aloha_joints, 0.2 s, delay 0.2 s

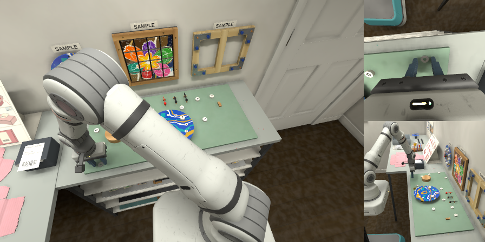R joints -57 45 103 0 32 51, 349 453 31, 0 0 -100, -11 99 0, 34. Torso joints 525. Base. Head -7 53. Camera -3 142 747, 59 -7 -80, -12 -99 0
[-1.002, 0.791, 1.797, 0.002, 0.557, 0.894, 0.31, 0.525, 0.000, 0.000, 0.000, -0.118, 0.930]

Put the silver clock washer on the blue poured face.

[-1.004, 0.806, 1.795, -0.005, 0.541, 0.906, 0.31, 0.525, 0.000, 0.000, 0.000, -0.117, 0.929]
